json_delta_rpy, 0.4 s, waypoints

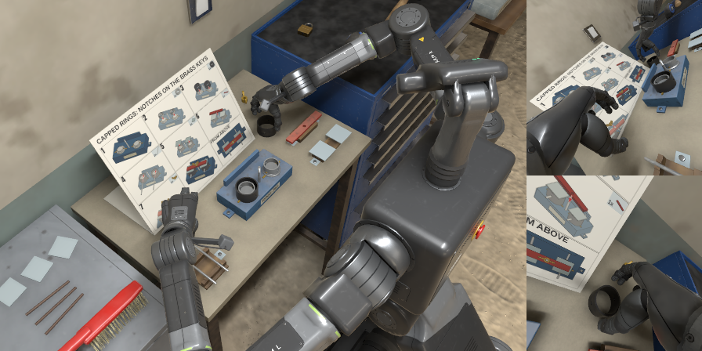R 559 -192 49, 0 0 -100, 99 -17 0, 76, tips 15 2 124, 24 92 125, 6 92 125, -10 41 66, -21 39 59. L 449 227 122, 28 -31 -91, -62 67 -41, 55, tips 15 -12 124, 24 -82 126, 6 -81 125, -10 -40 66, -21 -39 59. Base. Camera -118 660 1157, 39 -48 -78, -77 -63 0

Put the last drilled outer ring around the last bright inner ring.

{"right": {"position": {"x": 0.2, "y": -0.7, "z": -17.1}, "rotation": {"roll": -0.1, "pitch": 0.1, "yaw": 0.0}, "thumb": {"thumb_x": 0.0, "thumb_y": -0.3, "thumb_z": 0.0}, "index": {"index_x": 0.0, "index_y": 0.4, "index_z": 0.0}, "middle": {"middle_x": 0.0, "middle_y": 0.2, "middle_z": 0.0}, "ring": {"ring_x": -0.1, "ring_y": 0.1, "ring_z": 0.2}, "little": {"little_x": 0.3, "little_y": 0.0, "little_z": 0.1}}, "left": {"position": {"x": 0.0, "y": -0.1, "z": 0.2}, "grip": 0.58, "thumb": {"thumb_x": -0.1, "thumb_y": -0.1, "thumb_z": 0.0}, "index": {"index_x": 0.0, "index_y": -0.2, "index_z": 0.0}, "ring": {"ring_x": 0.0, "ring_y": 0.1, "ring_z": -0.1}, "little": {"little_x": 0.2, "little_y": 0.0, "little_z": 0.1}}, "base": {"forward": 0.0, "left": -0.1, "turn_left": 0.0}}
